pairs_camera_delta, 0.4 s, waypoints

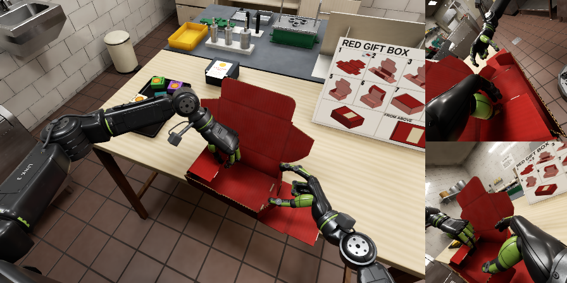R 176 112 658, -83 -13 54, 42 -79 46, 86, tips 15 -4 124, 23 97 125, 6 97 125, -10 40 66, -21 39 59. L 34 60 741, 7 62 79, -91 -28 30, 7, tips 15 -37 124, 24 -58 126, 6 -59 126, -10 -40 67, -21 -39 60. Base. Camera 1549, -5 -63 -77

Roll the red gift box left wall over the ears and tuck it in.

R: position x=-24 y=-5 z=+17 rotation rx=+0.0 ry=+0.0 rz=+0.1 grip=-1 thumb thumb_x=+0 thumb_y=+0 thumb_z=+1 index index_x=+0 index_y=+0 index_z=+0 middle middle_x=+0 middle_y=+0 middle_z=+0 ring ring_x=+0 ring_y=+1 ring_z=-1 little little_x=-1 little_y=+0 little_z=-1 | L: position x=-2 y=+1 z=+2 rotation rx=+0.1 ry=+0.1 rz=+0.0 grip=+4 thumb thumb_x=+1 thumb_y=+4 thumb_z=+1 index index_x=+0 index_y=+0 index_z=+0 middle middle_x=+0 middle_y=+0 middle_z=+0 ring ring_x=+0 ring_y=+0 ring_z=+1 little little_x=+1 little_y=-1 little_z=-1 | base forward=+0 left=+0 turn_left=+0.0
